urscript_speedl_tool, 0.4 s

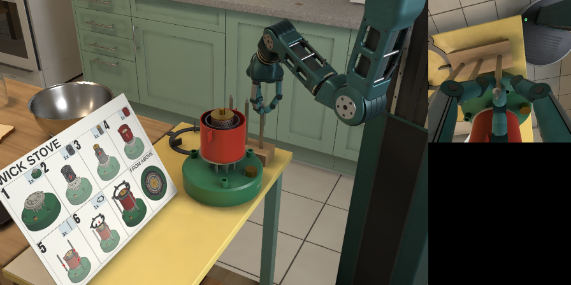R 133 643 1208, 0 100 0, 33 0 -94, 7, tips 0 -15 153, 8 5 153, -9 5 153. Base. Camera 817, 0 53 85, 100 1 0

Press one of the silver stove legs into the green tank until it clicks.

speedl(in_tool([0.000, 0.000, -0.045, 0.00, 0.00, 0.00]), a=5)
rq_move(233)
set_thumb([0.000, 0.022, -0.017])
set_index([-0.021, -0.013, -0.025])
set_middle([0.021, -0.013, -0.022])
set_base([0.000, 0.000, 0.000])
